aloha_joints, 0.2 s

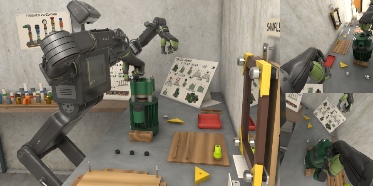R joints 117 46 -90 133 105 -56 20, 300 -38 259, -1 0 -100, 33 94 0, 7, tips 17 31 106, 18 63 108, 6 43 74, -10 40 66, -21 39 60. L joints 117 86 -82 114 119 -75 4, 371 297 337, 0 -26 -97, -82 55 -15, 8, tips 18 -30 106, 18 -64 108, 6 -44 74, -10 -40 66, -22 -39 60. Torso joints 324. Base. Camera 723 -1034 487, -36 90 -25, 93 36 -5
[2.049, 1.508, -1.435, 1.995, 2.071, -1.311, 0.066, 0.09, 0.018, -0.030, 0.106, 0.018, -0.064, 0.108, 0.006, -0.044, 0.074, -0.010, -0.040, 0.066, -0.022, -0.039, 0.060, 2.047, 0.809, -1.577, 2.327, 1.838, -0.971, 0.353, 0.07, 0.017, 0.031, 0.106, 0.018, 0.063, 0.108, 0.006, 0.043, 0.074, -0.010, 0.040, 0.066, -0.021, 0.039, 0.060, 0.324, 0.000, 0.000, 0.000]

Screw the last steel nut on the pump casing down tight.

[2.049, 1.507, -1.435, 1.994, 2.071, -1.311, 0.066, 0.09, 0.018, -0.030, 0.107, 0.018, -0.064, 0.108, 0.006, -0.044, 0.074, -0.010, -0.040, 0.066, -0.021, -0.039, 0.060, 1.941, 0.798, -1.506, 2.241, 2.003, -1.013, -0.038, 0.07, 0.017, 0.031, 0.107, 0.018, 0.062, 0.108, 0.006, 0.044, 0.074, -0.010, 0.040, 0.066, -0.021, 0.039, 0.060, 0.324, 0.000, 0.000, 0.000]
